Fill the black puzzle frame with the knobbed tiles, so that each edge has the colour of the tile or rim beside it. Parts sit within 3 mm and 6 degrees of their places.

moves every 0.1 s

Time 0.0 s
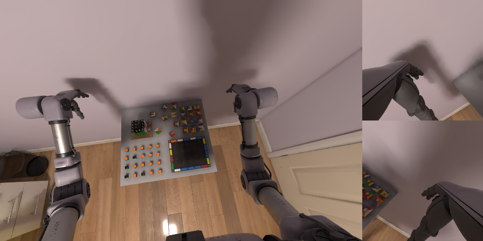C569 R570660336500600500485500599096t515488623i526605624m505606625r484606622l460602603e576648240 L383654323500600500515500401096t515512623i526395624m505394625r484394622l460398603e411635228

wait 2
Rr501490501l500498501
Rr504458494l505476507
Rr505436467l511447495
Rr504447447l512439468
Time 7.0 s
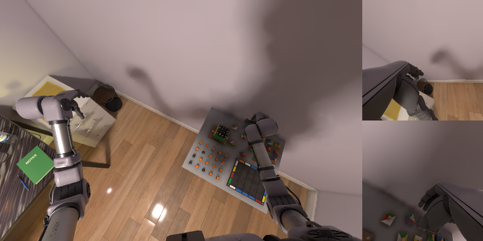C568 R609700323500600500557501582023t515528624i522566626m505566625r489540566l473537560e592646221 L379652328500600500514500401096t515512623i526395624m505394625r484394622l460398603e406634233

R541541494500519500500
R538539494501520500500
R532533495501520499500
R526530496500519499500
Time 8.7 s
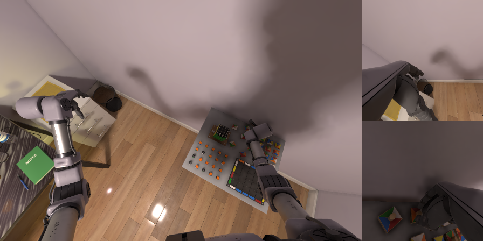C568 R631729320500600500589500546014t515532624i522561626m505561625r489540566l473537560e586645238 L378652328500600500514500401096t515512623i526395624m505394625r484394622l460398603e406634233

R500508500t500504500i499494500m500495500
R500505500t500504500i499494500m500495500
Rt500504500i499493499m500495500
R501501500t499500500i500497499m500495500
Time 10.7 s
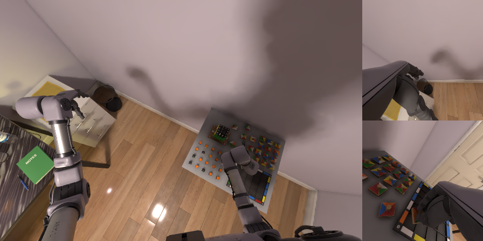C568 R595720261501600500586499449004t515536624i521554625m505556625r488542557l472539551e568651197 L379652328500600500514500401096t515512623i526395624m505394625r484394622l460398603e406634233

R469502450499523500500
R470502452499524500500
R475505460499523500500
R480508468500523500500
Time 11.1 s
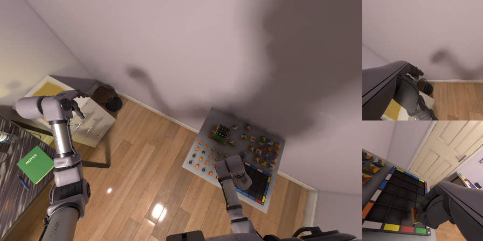C568 R583721242501600499564499423004t515536624i521554625m505556625r488543556l472540550e560648187 L379652328500600500514500401096t515512623i526395624m505394625r484394622l460398603e406634233

R486514479500520500500
R493516489499515500500
R498511497499508500500
hold
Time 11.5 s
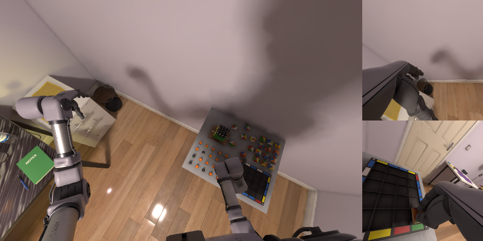C568 R581726238501600498549498413004t515536624i521554625m505556625r488543556l472540550e559649187 L379652328500600500514500401096t515512623i526395624m505394625r484394622l460398603e406634233

hold
R500500500
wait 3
R501502500500501500500
R501505500500502500500
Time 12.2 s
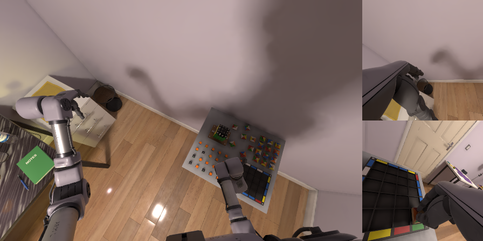C568 R581727238501600498548498413004t515536624i521554625m505556625r488543556l472540550e559649187 L378652328500600500514500401096t515512623i526395624m505394625r484394622l460398603e406634233

R501508500
R500509500
R500506500
hold
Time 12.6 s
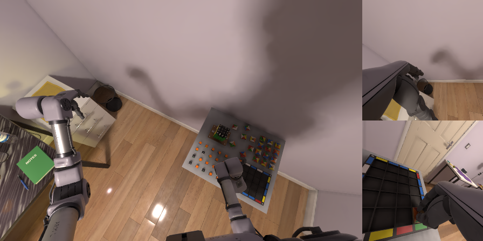C568 R581730238501600498548498412004t515536624i521554625m505556625r488543556l472540550e560649188 L379653328500600500514500401096t515512623i526395624m505394625r484394622l460398603e406634233

hold
R500501500t501504499i500498499m500498499
R500500500t501500500i500501500m500499500
Rt500499500m500501500
Rt500499500
Rt500499500i500501500m500501500
Rt500499500m500502500
Rt500495500i501506500m500505500
R500498500t500490500i501510500m500508500r500498505l500499504
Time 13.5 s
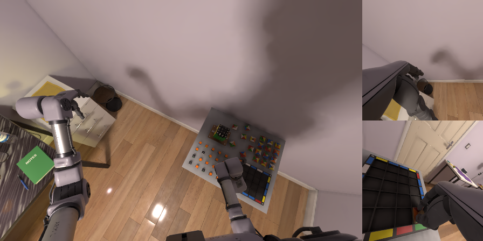C568 R581729238501600498548498412012t515533624i521558625m505560625r488543556l472540550e560649188 L379652328500600500514500401096t515512623i526395624m505394625r484394622l460398603e406634233

R501489500500499500500t500489500r500499505l501497505
R504480503500496500500t500495500r500500506l501498506
R518480513500490500500t500501500r500499506l500499505
R534486524500484500500l500500504
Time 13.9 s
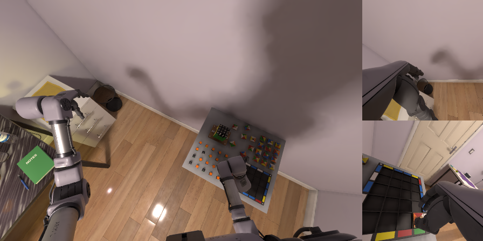C568 R586722242501600499556498417025t515526624i522566625m505566625r489541564l473538557e562648187 L378652328500600500514500401096t515512623i526395624m505394625r484394622l460398603e406634233

R546493532500481500500
R550498535500480500500r500500502
R552500537501480500500r500500501
R551500536501481500500
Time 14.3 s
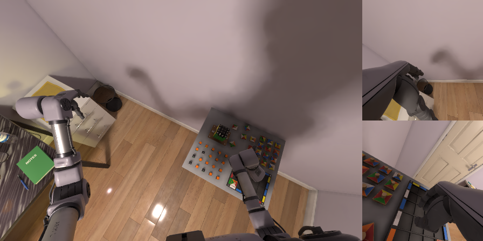C568 R607722256501600499578499437024t515527624i522566625m505566625r489540566l473538559e577649195 L378652328500600500514500401096t515512623i526395624m505394625r484394622l460398603e406634233

R552499536500481500500
R552499537500480500500
R552499537501480500500
R551500536501481500500
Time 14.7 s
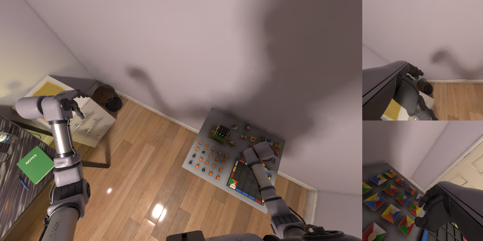C568 R629721272501600499592499462024t515527624i522566625m505566625r489540566l473538559e592646205 L379652328500600500514500401096t515512623i526395624m505394625r484394622l460398603e406634233

R550500535501481500500
R550500536501480500500
R549500535501480500500
R546500533501481500500
